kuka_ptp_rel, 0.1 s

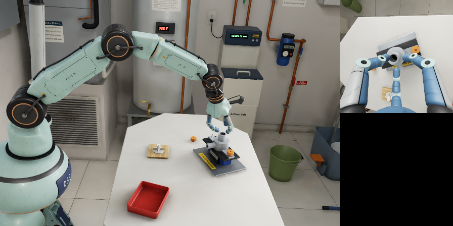R joints -11 42 69 12 43 120, 680 170 171, 32 22 -92, -39 -86 -33, 34, tips 0 -25 147, 21 13 147, -22 12 147. Torso joints 302. Base. Camera 474 -980 807, -1 89 -45, 100 4 5

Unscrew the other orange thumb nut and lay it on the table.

PTP_REL {A1 1.45, A2 3.57, A3 -6.79, A4 0.82, A5 6.05, A6 9.19}
GRIP(33.4)
